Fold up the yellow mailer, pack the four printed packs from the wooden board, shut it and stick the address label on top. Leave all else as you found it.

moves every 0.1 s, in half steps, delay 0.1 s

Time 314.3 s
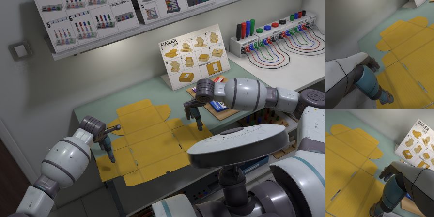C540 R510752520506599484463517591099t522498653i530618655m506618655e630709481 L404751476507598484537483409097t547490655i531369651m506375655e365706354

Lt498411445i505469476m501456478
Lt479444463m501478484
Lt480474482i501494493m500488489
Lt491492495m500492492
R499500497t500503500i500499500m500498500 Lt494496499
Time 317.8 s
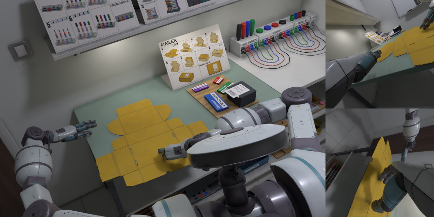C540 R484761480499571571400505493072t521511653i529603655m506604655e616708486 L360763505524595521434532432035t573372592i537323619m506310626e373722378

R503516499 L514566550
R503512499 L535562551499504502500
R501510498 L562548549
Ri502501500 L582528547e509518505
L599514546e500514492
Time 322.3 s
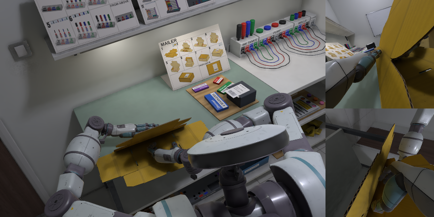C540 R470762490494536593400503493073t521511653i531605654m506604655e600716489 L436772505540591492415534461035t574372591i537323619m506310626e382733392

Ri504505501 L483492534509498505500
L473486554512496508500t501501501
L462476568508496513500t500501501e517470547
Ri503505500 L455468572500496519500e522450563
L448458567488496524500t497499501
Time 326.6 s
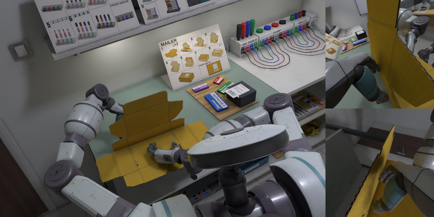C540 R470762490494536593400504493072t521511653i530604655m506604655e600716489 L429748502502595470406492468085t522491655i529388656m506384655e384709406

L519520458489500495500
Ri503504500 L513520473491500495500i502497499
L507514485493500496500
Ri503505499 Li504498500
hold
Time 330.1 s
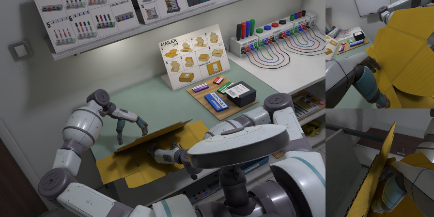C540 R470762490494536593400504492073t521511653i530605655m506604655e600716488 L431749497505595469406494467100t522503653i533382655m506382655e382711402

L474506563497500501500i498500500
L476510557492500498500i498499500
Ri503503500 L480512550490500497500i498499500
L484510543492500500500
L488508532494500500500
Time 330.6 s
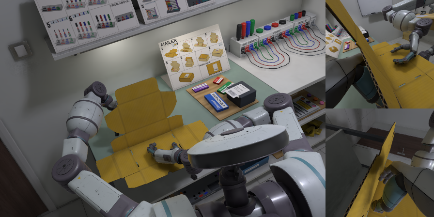C540 R470762490494536593400504492073t521511653i530605655m506604655e600716489 L426749511506594466405494468100t522503653i531382655m506382655e391710416

L492506520496500501500
L495504511
hold
L497502501500500500500
hold
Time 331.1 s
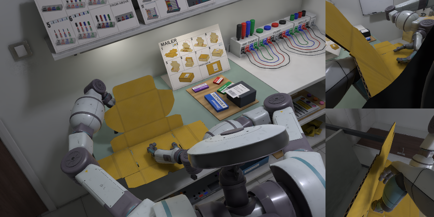C540 R470762490494536593400504492073t521511653i530605654m506604655e600716489 L424750516506592462405493468100t522503653i530382655m506382655e397709422

hold
R501500504i503502500 L487502496500498500500
R501488503 L469500486502496501500e477490478
R506474495493500496500 L440498471502494501500
R511464485485500495500i499500500 L418496460504490501500
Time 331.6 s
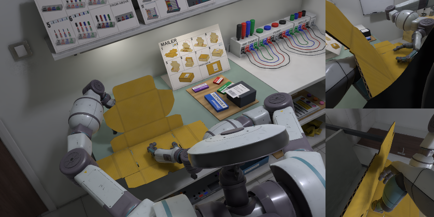C540 R470761490495537593400504492073t521511653i532606654m506604655e600715489 L421750515506593463406493467100t522503653i530382655m506382655e395709420

R519468472475500494500i498498500 L404496451504488501500
R526480464468498494500i498498500e527462500 L399496448504488501500e451496435
R530488459462498494500e534462498 L399496448504488501500e455492436
R531490460460498494500i499499500e537464497 L399496448505488504500e458492434
R531490460458498493500 L412496441507490504500e456496426
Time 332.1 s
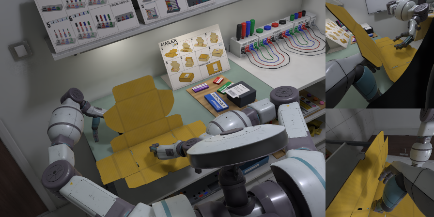C540 R475756482495556583401507490073t521512653i531605654m506604655e606707489 L398749503508594467410493458100t522503653i530382655m506382655e383707405

R531492460460498494500 L429498432511492505500e451500409
R531490461460498494500 L464498420518496510500e443502380
R531492460458498493500 L498498407523498513500e441498352
R531494460458498493500 L527498400529500515500
R532496458458500493500 L547498404529502513500
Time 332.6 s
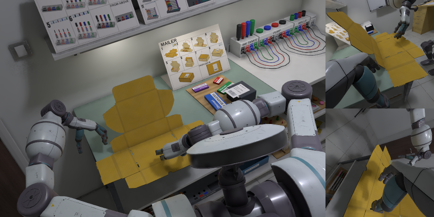C540 R483755471497581559401507485073t521512653i530604654m506604655e615700487 L384749485503598479413492452100t522503653i530382655m506382655e370707378

R536500453458500493500 L569506427524502512500
R538506447458502493500 L583512461518502508500
R541514442460502494500e533504487 L600518496511502504500
R542520440463502493500 L608520517508500500500e502506513
R535538448471502493500 L609520532e506510535
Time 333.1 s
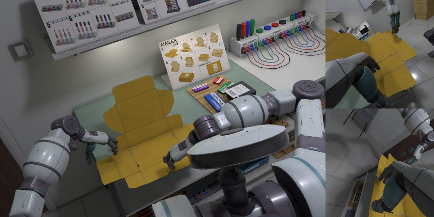C540 R492756457502596528402507482073t521512653i530604654m506604655e624699484 L401751471492600498413492451100t522503653i530382655m506382655e364707354

R524556463482502497500 L606520537503498497500e509512547
R512576483498502499500 L601524544502498492500e512518556
R503580499514500502500 L590526547500496492500
R493570510526498504500 L572530539500496492500
R488550517534496506500 L552534529
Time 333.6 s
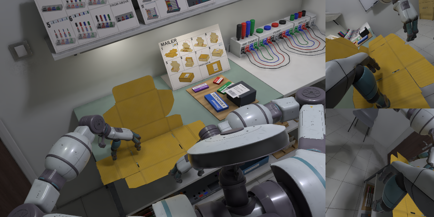C540 R498770449504598519402507483073t521512653i530604654m506604655e628707482 L427756481495600500414496449100t522503653i530382655m506382655e367710366

R487538521539496508500 L527534515501498496500
R488534524541498509500 L511532505
R488534526539498508500 L502522501
R488532526537496508500e487542496 L498522499
R489526522532496506500e488530498 L498522499
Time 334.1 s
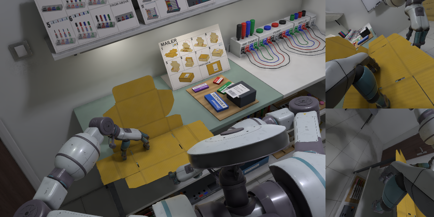C540 R495781455498588548402507483073t521512653i530604654m506604655e624719482 L434762485498600502415499448100t522503653i530382655m506383654e369714370

R493518517522498505500 Lm500497501
R495508509511500504500
hold
R499502502 Lt499499500m499496502
hold
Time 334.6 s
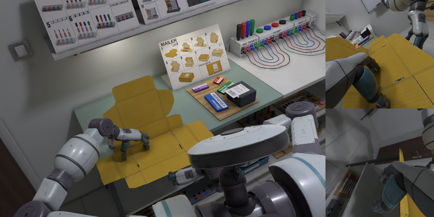C540 R493784459495579562402507483073t521512653i530604654m506604655e623724482 L434762485499600503415500448100t522503653i530382655m506384654e368715370

L498520499
Lm499495502
hold
R497502503 Lm499494502
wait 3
R501490503 Lm499493501
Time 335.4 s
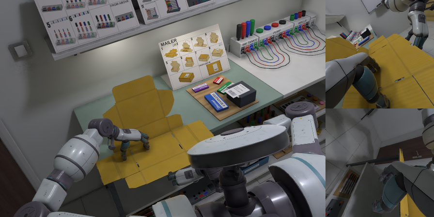C540 R493784459495578562402507483073t521512653i530604654m506604655e622724482 L434762485499600503415501448099t521502653i530382655m506383655e368715369

R499476502500498500500
R491452508 Lm499492501
R485434514498498499500e487444515
R484418518494498498500
R490412518490498497500 Lm500492501
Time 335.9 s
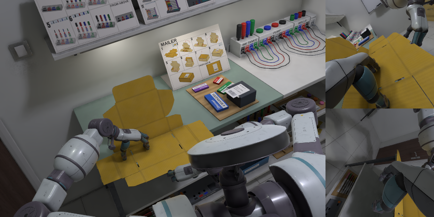C540 R492775460494578562402507481072t521512653i530604654m506603655e622718483 L434762485499600503415501448099t520502653i530382655m505383655e368715369

R502410513487496496500m499503499 Lm500491501
R510414514484494497500e529416494 Lt501499500
R503426537480490496500e533422489
R488440565478488495500m498502500 Lt501500500
R476460589478488495500
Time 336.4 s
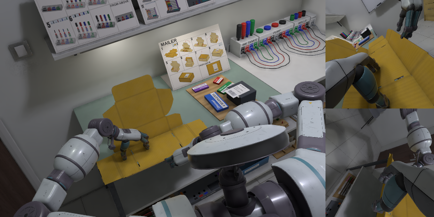C540 R492755463493585553404508475073t521511653i530604654m507605654e626698484 L434762485499600503415501447100t521501653i530382655m505379655e368715370

R472478596482490497500 Lt500502500m502497501
R471500592486492498500m498500500 Lm502498501
R472516581490494499500m498498501e486502506 Lt499500500m502497500
R478524562494498498500 Lt500496500i500502500m502500500
R486522544496500499500 Lt500491501i500505501m502503501
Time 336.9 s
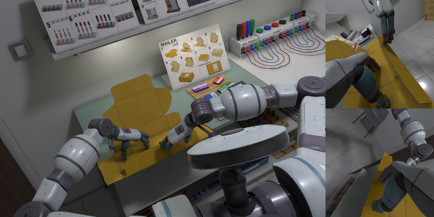C540 R486751483492591540407507464074t521511653i530604654m505607654e626693484 L434762485499600503415501447102t522502653i530382655m504377654e368715369

R492516525498502499500m500498500 Lt500489501i500506501m502504501
R496508513 Lt500491501
Lt500494500i500504500
Lt500497500i500503500
Lt500499500i500501500
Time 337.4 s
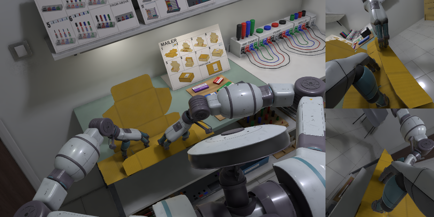C540 R484753488492592538407507463073t521511653i530604654m506604654e624694484 L434762485499600503415500447096t521498654i529384655m504378654e369714370

Rm499499501 Lt500501500
R500504506 Li500499500
R502500501 Lt500502500m501502500
R509494486503504499500
R514486469504504501500 Lt500503500
R519482447506506502500
R522486438508508502500e519486493 Li501498500m501501501
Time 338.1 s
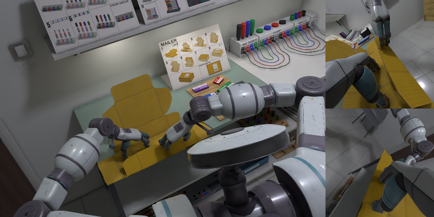C540 R486751485492591540407507465072t521511653i530604654m505603655e626694484 L435762485499600502415500447096t521498654i529384655m505379654e369714370

R522496436508508500500
R522504442508508502500m500501500
R527510454508508502500m500501500
R535512469508506502500
R543512484 Lt500501500
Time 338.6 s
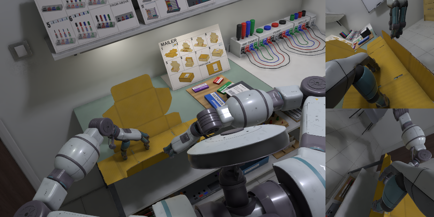C540 R492750470492588547404507472072t521511653i530604654m505604655e630694482 L434762485499600502415500448098t521500654i530383655m505378654e369715370

R542512492504502501500
R534510498
R521506498 Li501500500
R510502501501500498500 Lt500499500m501502501
R502502501e500492500
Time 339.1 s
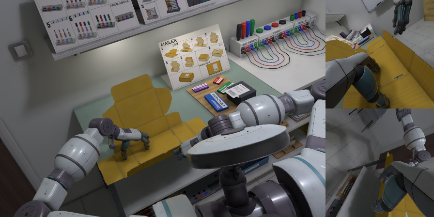C540 R501752467492586550404507474072t521511653i530604654m505604655e639696478 L435762485499600502415500447098t521500654i530384655m505379654e369715370

Re497492501
Lt500499500
Lt500501500
R506504508498500499500 Li500499500m501501501
R519504519494498500500
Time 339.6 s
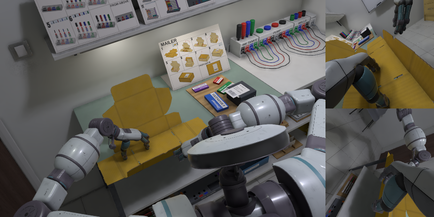C540 R502752467493586550404507474072t521511653i530604654m505604655e639695478 L434762485499600502415500447098t521500654i530384655m505379654e369715370

R541508536485494500500
R564512556478488497500
R581518569471486497500
R585526577471486499500e577504442 Lt500499500i500501500m501502501
R572532579473488498500
